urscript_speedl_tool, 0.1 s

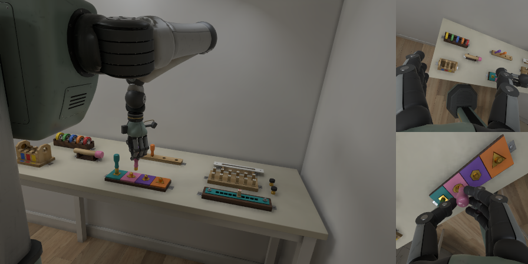R -225 395 865, 0 100 1, 72 1 -70, 18, tips 0 -17 144, 23 12 146, 0 19 147, -23 13 146. L -731 81 912, 24 77 60, 97 -25 -7, 126, tips 0 76 145, 23 -74 147, 0 -74 147, -23 -74 147. Base. Camera 520, 3 30 95, 100 -9 0

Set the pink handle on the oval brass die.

speedl(in_tool([-0.007, -0.001, 0.000, 0.00, 0.00, 0.00]), a=5) # right
rq_move(248) # right
set_thumb([0.000, 0.000, 0.000]) # right
set_index([0.000, 0.000, 0.000]) # right
set_middle([0.000, 0.000, 0.000]) # right
set_ring([0.000, -0.011, 0.001]) # right
speedl(in_tool([0.001, 0.004, 0.001, 0.00, 0.00, 0.00]), a=5) # left
rq_move(0) # left
set_thumb([0.000, 0.000, 0.000]) # left
set_index([0.000, 0.000, 0.000]) # left
set_middle([0.000, 0.000, 0.000]) # left
set_ring([0.000, 0.000, 0.000]) # left
set_base([0.000, 0.000, 0.00])
